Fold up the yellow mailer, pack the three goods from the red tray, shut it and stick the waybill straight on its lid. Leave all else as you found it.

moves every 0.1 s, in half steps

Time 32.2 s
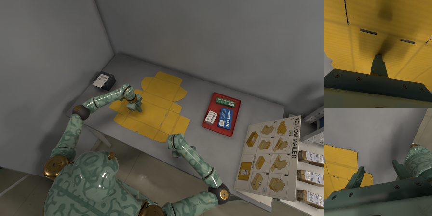C560 R511744321502599516497517401080e555713262 L450759394523597489543500590000e376707363

R434510505503518497500e481486552 L505518465
R434512505503518500500e475490552 L509518442
R435510503506518499500e472486552 L512518429
R435508503507518498500e472486552 L513520428
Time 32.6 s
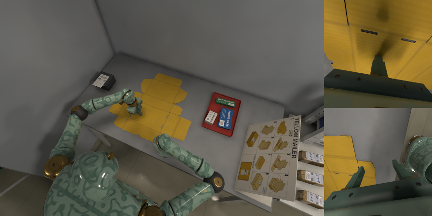C560 R495747322507598519483520404080e550709273 L452759386524597491542498591000e373708363

R435508501508516499500e468486551 L512520429
R433508499510514500500e466488550 L512520429
R433508499510514500500e462486552 L510520428
R434508498510514500500e457486552 L512520429
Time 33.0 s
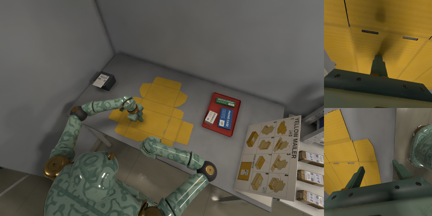C560 R481749322510597524472526408080e542706284 L454759373524597492542497591000e371709363

R434506498510514500500 L510520428
R434506498510514500500 L512520429
R434508498510514500500 L512522429
R449506499508512499500 L508522440
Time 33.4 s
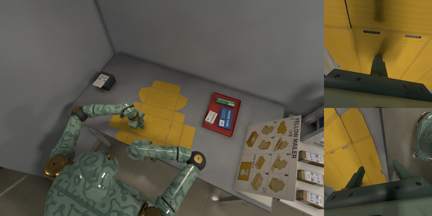C560 R467750322514595530462533413080e531706296 L457759361524597492542497591000e372711363

R476502498
L502522481
L501520486
R502500501
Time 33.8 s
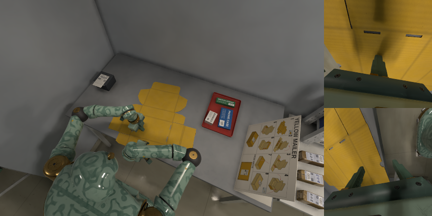C560 R464751322515594531460534415080e527706298 L457759358524597492542497591000e373711363

hold
R503500500502498501500 L499520486
R508498496502490501500 L493520471496504502500
R514498493499482502500 L486522457496508502500
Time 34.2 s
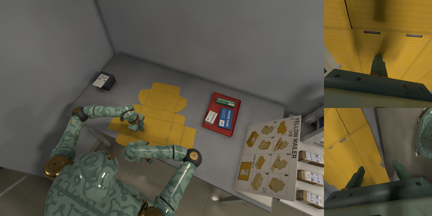C560 R465751322513594532463535414080e529706297 L457759357524597492543497590000e373711363

R516498490499480502500 L479522449495510503500
R515498491500480500500 L477522453495510503500
R509500495 L482522465
R503500500500496500500
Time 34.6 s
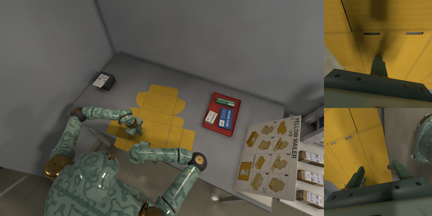C560 R467751320509594533474534410080e534706293 L454759350524597490548497588000e370712363

R500500500
hold
R500502500
R503516503
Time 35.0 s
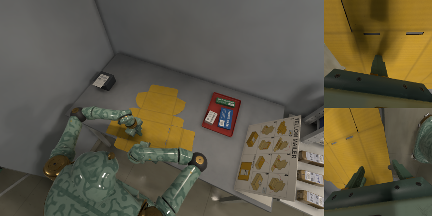C560 R467751320509594533474534410080e534707293 L454759350524597490548497588000e370712363

R506530505498498499500
R508538506498496499500
R509534508
R507518514
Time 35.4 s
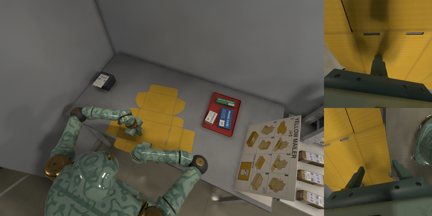C560 R469758322509594532476534409080e535711291 L454759350524597490548497588000e370712363

R506502518
R503488515
R503476513501500498494
R504464517503500500500
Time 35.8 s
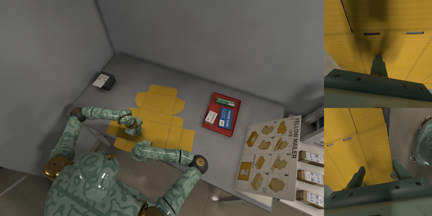C560 R470755323509595531476533408077e535710291 L454759350524597490548497588000e370712363

R505458522503500500477
R505454525502500501500
R504456527495502503483
R506468528483502504500
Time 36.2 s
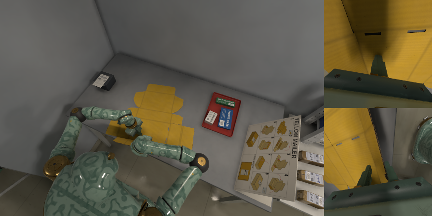C560 R471747327507596528476529407039e535705292 L454759350524597490548497588000e370712363

R506484528474502507485
R507494526470500509500
R505500525470500509490
R504504517475502508500
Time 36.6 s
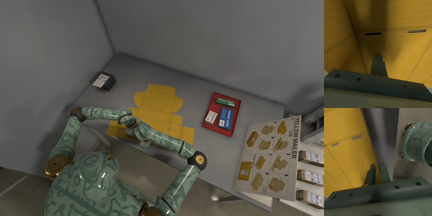C560 R472746332502600506475507403015e533704294 L454759350524597490548497588000e370712363

R502506510481502505500
R502504504490500502500
hold
hold
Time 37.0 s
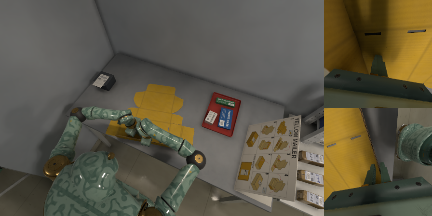C560 R472746332500600500475500403014e532704295 L454759350524597490548497588000e370712363

R502500501500500500486
hold
hold
hold
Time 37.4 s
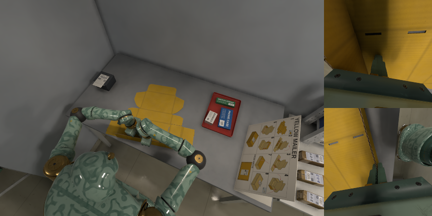C560 R472746333500600501476501403003e532704295 L454759349523597489548498588000e370712363

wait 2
L497518495
L496502507
L496486520
L495470532
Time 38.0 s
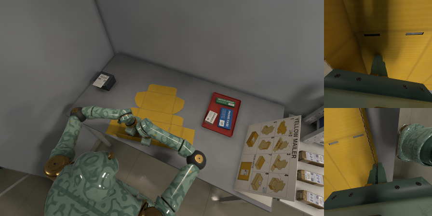C560 R472746333500600501476501403003e532704295 L453758351522597488548500587000e370711363

L496460527
L497464516
R497502497497504500500 L499474507500504500500
R491502498497514500500 L501488506500512500500
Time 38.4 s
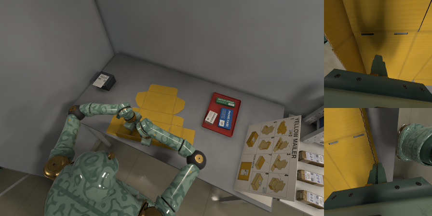C560 R472746333500600500475500403003e532704295 L453751355522597488549500587000e370707364

R484502497498522499500 L501496511500520500500
R481502498500526500500 L503500515500526500500
R481504498499526502500 L503500513500524500500
R488512498 L502498507500514500500
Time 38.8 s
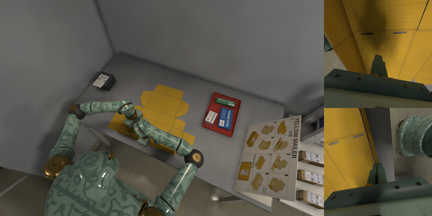C560 R469746333500600500460501408003e530705297 L453751358520597484563500578000e371705364

R494518498499508502500
R498520499
hold
hold
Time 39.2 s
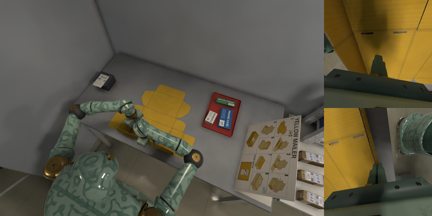C560 R468746332501600501458501409003e529705297 L453750358520597484564500576000e372705364

hold
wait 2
L500502503
hold
hold
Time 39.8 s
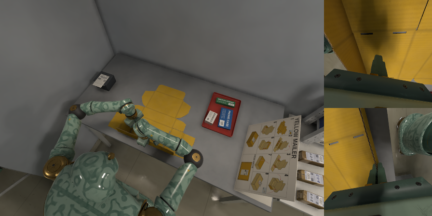C560 R468746332501600501458501409003e529705297 L453751358520597484564500577000e372705364

L493500502
L457502511497498497500
R499520502 L415504521493494496500
L393504526490494497500
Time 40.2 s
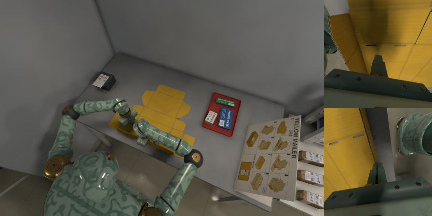C560 R468746333500600501458501409003e529705297 L442751361522596481562501578000e362706363

L389504525490494497500
L389506525490494497500
L393506523488492498500
L409504513491494498500
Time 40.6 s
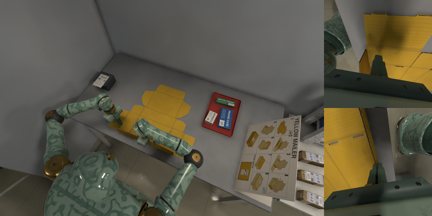C560 R468746333500600501458501409003e530705297 L421752365525594476559505581000e340706356

L427504497493496499500
L445502470
L460502448
L479502444
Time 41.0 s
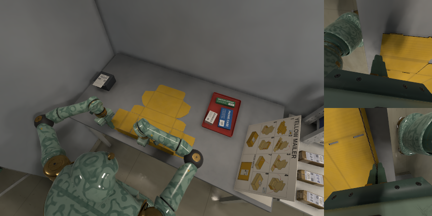C560 R468746333500600501458501409003e530705297 L409752360526593474557507582000e328706349

L499502450
L535502461
L560502472e544504531
L559500491500502500500
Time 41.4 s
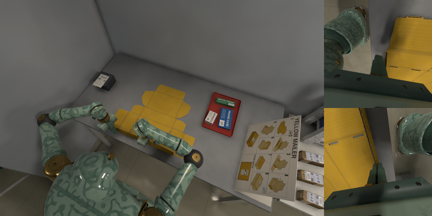C560 R468746333500600501458501409003e529705297 L416753350525593474557507582000e330707351

L541500513501506498500
L537500541504514495500
L543500558505522494500
L556500554506526492500
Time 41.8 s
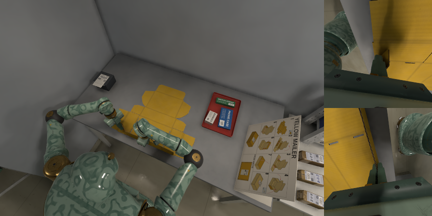C560 R468746333500600501458501409003e529705297 L425753359525593473567503574000e340707356

L568500538508528491500
L574500511510530490500
L574500489510530490500
L568500465510530490500
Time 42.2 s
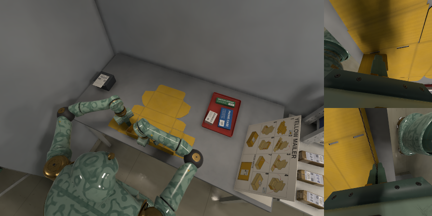C560 R468746333500600501458501409003e529705297 L438753361525593474580495560000e354707361

L555500449509530489500
L533500447506522492500
L517500454504512495500
L506500474
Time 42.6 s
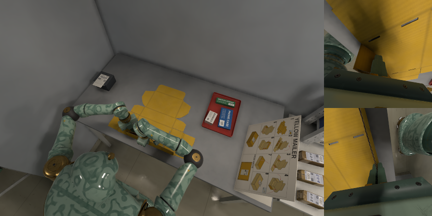C560 R468746333500600501458501409003e529705297 L446752350526593474588488545000e361708362

L501500496500502497500
L488490521500510487500
L474478544503518477500
L469476563509522471500
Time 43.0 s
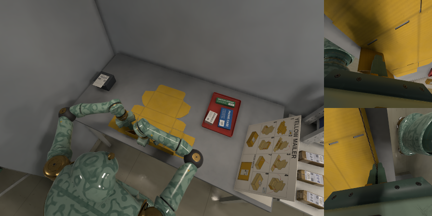C560 R468746333500600501458501409003e529705297 L443749355534590474590477537000e356708361

L473480571511524470500
L475482578511524470500
L477484582511524470540
L478486583513522472500
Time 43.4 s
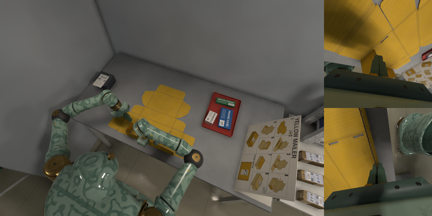C560 R468746333500600501458501409003e529705297 L438746372548584474588456518015e347709359

L477488585514522473500
L478488583516522471500
L479490582516524471500
R499512502 L489500579514524473500
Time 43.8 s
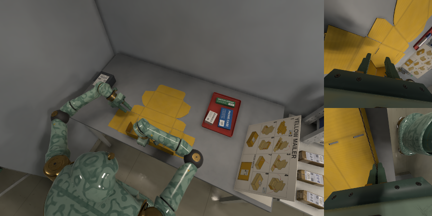C560 R468746333500600501458501409003e529705297 L433743387558577474580440501040e345710358

R500504500 L500514575514522473500
R502496501499504504500 L510528570516522474500
R504486498502502507500 L514534555515522476500
R507478495505500512500 L515538533514518480500
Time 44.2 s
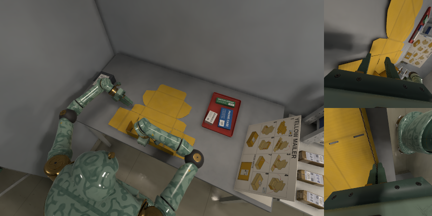C560 R469744333497600502457500410003e530705296 L434749402568567469564426480040e354713360

R507478495506500515500 L511540512511514483500
L506528502508508491500
R501496498
L501500498
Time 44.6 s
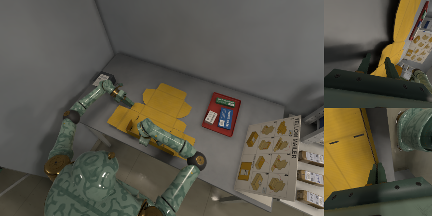C560 R470742332492600504457500410003e533706294 L435754403570564469559423474040e357716360

hold
hold
hold
R498502499 L500500497
hold
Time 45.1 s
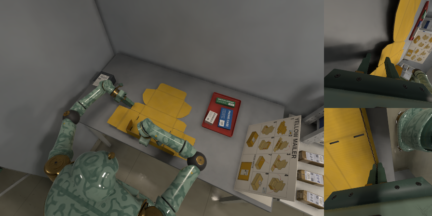C560 R470742332493600504457500410003e533706294 L436754403570564469559423474040e357716360

L500498497
hold
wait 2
L516500490
L530500483
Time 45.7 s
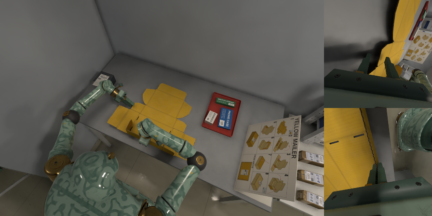C560 R470742332493600504457500410003e533706294 L437754402570564469559423474040e357716360

L529494480
R498502499 L522486482502500501500
R496512499498502499500 L524478483507500514500
R493524499495502496500 L531474481512500526500
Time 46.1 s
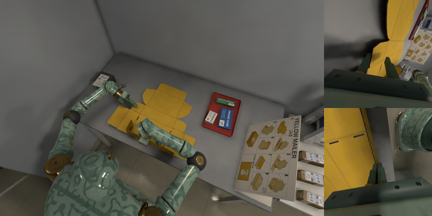C560 R469743332494600503457500410003e533706294 L442752399567567470562426472040e358715361

R492530501495500493500 L538472479516500534500
R493528502495498493500 L538474479515498536500
R494522501 L537478484510492535500
L540486486506486534500
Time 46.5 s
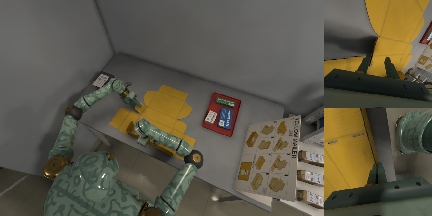C560 R468746333499600501456500410003e530706296 L449746395551583478576444467040e367706363

L539494488505480532500
L541498487501476530500
L540504489498472524500
L539510491496470520500
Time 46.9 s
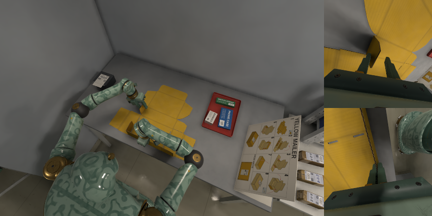C560 R468746333499600501456500410003e530706296 L458745392534593486591464479040e379699364

L536516491494468516500
L536522491493466515500
L531528494493466512500
L527530496494466508500
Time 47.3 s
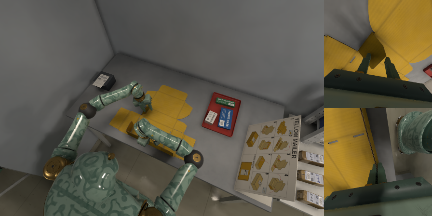C560 R468746333499600501456500410003e530706296 L466750390525596489597476506040e390699362

L520530498493470505500
L514528499493474502500
L507522501496482502500
L500508503499490502538
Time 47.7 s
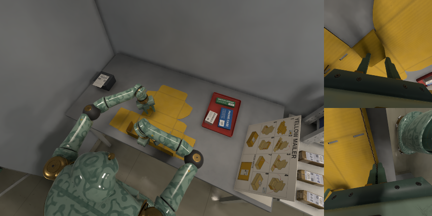C560 R468746333499600501456500410003e530706296 L470754389523597490595480524041e394702361

L491488508501484506500
L483470512501474514500
L473472511502468517500
L468486510500468516500
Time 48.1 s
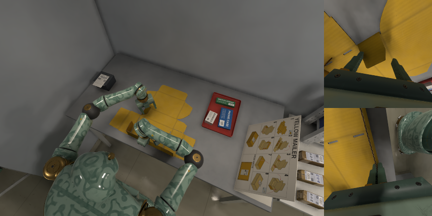C560 R468746333499600501456500410003e530706296 L467750391517598494591487539081e394698361

L463500511500466513500
L462506508500466513530
L465510508501466511500
L471510507500464510500
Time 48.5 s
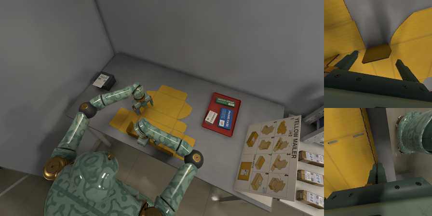C560 R468746333499600501456500410003e530706296 L459751392509600498579494561110e390697362

L479510506499464507500
L484510507499464507500
L486510507499464507500
L491510505501464506500
